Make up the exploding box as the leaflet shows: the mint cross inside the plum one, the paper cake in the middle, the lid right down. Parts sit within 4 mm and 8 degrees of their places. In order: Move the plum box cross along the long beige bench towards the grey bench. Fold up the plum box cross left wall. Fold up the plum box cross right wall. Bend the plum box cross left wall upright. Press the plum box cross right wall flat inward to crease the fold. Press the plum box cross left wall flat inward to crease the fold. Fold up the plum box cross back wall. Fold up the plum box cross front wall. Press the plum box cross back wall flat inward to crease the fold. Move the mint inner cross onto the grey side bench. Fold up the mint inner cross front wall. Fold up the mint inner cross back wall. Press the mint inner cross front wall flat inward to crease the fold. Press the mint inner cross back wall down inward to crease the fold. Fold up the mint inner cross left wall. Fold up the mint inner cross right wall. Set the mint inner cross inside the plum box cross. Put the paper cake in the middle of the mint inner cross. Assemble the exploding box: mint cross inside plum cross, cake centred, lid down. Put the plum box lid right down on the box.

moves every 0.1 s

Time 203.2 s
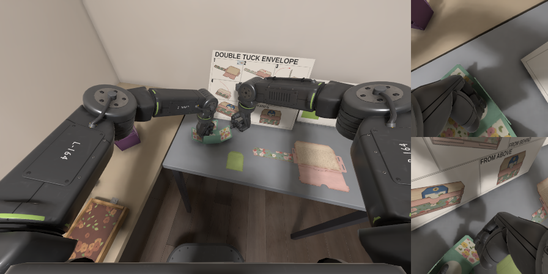C550 R527621368435576495575565509000t518537567i514541605m505536562r492533556l481532550e579549309 L504630367560580511580440505000t518463568i515462604m505464562r492466556l481467550e447554314 E500550

R520507502i501494498 Li497482504
R524516502i500497499 Li497481504
R517522501i500501500
R507523500 Li496480504
R500516500
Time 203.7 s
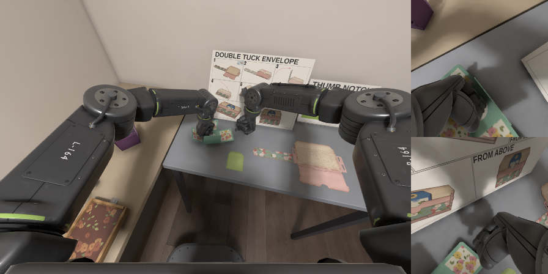C550 R533627369435575494575566509000t518537567i515539604m505536562r492533556l481532550e581551308 L504630367560579511580440505000t518463568i515462604m505464562r492466556l481467550e447554314 E500550

Ri500499500
Li496480504
R499501499i500499500
Ri500501500
Li496479504
hold
Rt500501500
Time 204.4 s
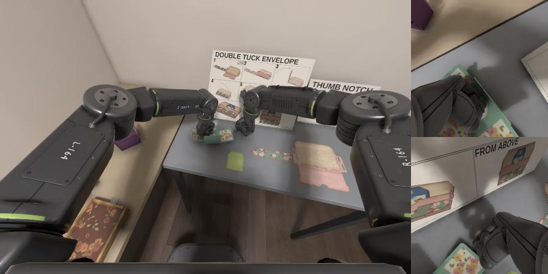C550 R533629369435575494575566509000t518537568i515538604m505536562r492533556l481532550e581553308 L504630367560579511580440505000t518463568i515461604m505464562r492466556l481467550e447554314 E500550

R498501499i500501500
R495503498500501500500
R491504498
R489504498500501500500i500501500 Li497480503
R489500498 Li497481503
R490495498
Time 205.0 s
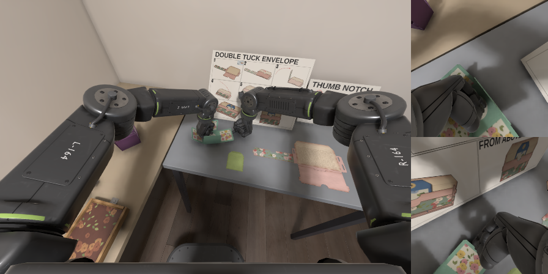C550 R530630368435575495575566508000t518537567i515537604m505536562r492533556l481532550e579554309 L504630367560579511580440505000t518463568i515461604m505464562r492466556l481467550e447554314 E500550

R491489498501500500500
R491483499502500500500
R490480499503500500500
R488479498503500499500 Li497480503
R485480498504500499500e495485502
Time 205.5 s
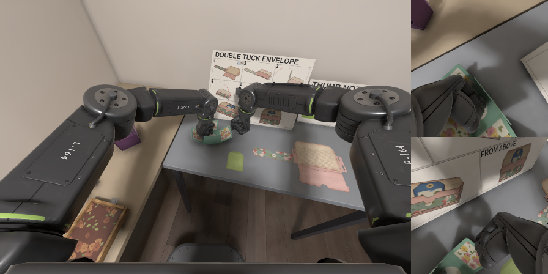C550 R527624368435576497575565510000t518537567i515537604m505536562r492533556l481532550e579550309 L504630367560579511580440505000t518463568i515462604m505464562r492466556l481467550e447554314 E500550

R483481497504500499500 Li497479503
R481484497504500500500
R480486497504500500500
R478490497503500500500 Li496478503
R476492498
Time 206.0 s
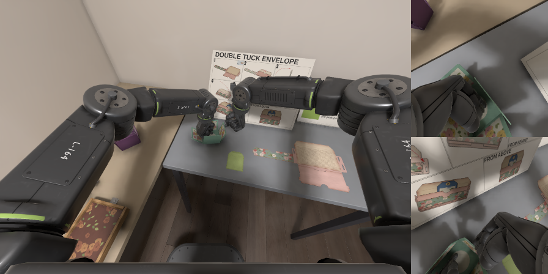C550 R520618367435576501576564513000t518537567i515537604m505536562r492533556l481532550e577545309 L504630367560579511580440505000t518463568i515461604m505464562r492466556l481467550e447554314 E500550

R475495498
R475498498
R478500498 Li496477503
R485500498
R490497498
